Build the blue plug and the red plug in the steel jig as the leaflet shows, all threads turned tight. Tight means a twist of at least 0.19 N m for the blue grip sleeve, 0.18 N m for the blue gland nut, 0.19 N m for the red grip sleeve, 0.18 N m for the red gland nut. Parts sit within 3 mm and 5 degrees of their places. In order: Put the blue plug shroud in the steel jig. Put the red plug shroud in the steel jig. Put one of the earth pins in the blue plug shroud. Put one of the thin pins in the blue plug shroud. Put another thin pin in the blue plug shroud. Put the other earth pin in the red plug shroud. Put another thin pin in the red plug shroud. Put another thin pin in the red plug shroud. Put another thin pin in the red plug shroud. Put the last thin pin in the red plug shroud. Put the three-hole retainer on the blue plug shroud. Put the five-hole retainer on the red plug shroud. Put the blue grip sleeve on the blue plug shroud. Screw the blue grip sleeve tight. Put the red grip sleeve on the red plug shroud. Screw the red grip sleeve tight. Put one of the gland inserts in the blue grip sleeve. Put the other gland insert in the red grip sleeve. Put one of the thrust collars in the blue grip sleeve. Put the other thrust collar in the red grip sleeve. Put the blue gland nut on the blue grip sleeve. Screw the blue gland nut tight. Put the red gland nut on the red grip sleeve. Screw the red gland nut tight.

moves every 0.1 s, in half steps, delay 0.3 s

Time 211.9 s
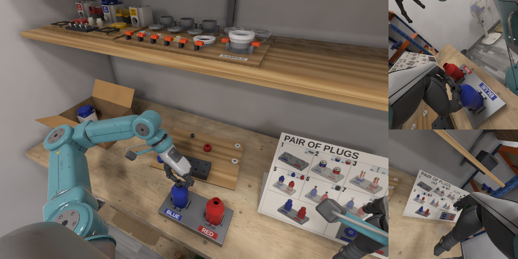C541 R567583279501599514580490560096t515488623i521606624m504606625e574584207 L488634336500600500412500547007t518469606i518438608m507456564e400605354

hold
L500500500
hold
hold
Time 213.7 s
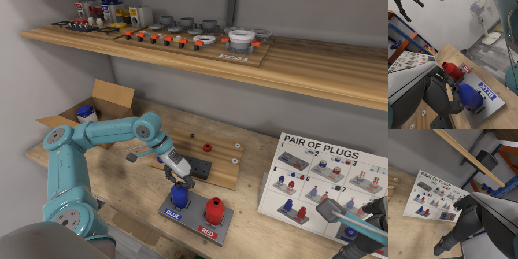C541 R567583279501599514580490560096t515488623i521606624m504606625e574584207 L488635336500600500412500547015t517475607i517433608m507456565e399605354

L500476500
L502470499
L500472500
L500478500m500500501
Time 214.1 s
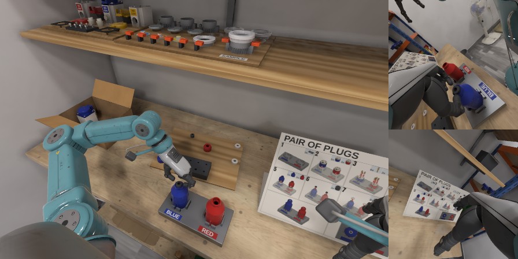C541 R567583279501599514580490560096t515488623i521606624m504606625e574584207 L488633337500600500412500547018t517476606i517430608m507456573e400605354

L500488500
hold
hold
hold
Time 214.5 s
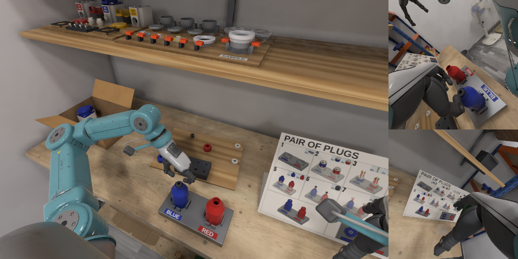C541 R567583279501599514580490560096t515488623i521606624m504606625e574584207 L488628336500600500412500547018t517476606i517430608m507456574e401605355

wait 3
L501490515498496501500
L502482535498492501500
L506488562500488500500
L508498583502484499500
L508508597500478500500
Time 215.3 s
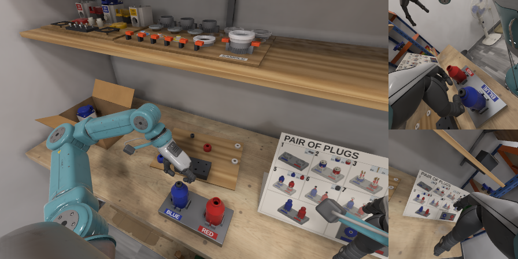C541 R567583279501599514580490560096t515488623i521606624m504606625e574584207 L488626339500600499411500545018t517476606i517430608m507456574e402604355

L509512603500476500500
L510516605500474500500
L509520607502474499500
L509520607503472501500
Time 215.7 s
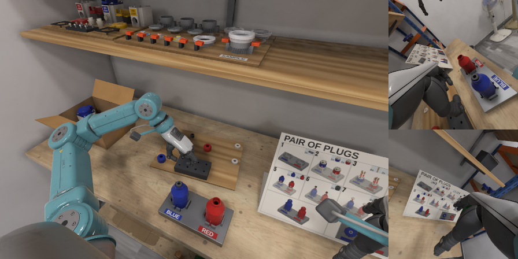C541 R567583279501599514580490560096t515488623i521606624m504606625e574584207 L490626356500600499406501533018t517476606i517430608m507456574e403605356

L511520606503472501500
L511520606502472499500
L511520606502472499500
L510522605503472501500
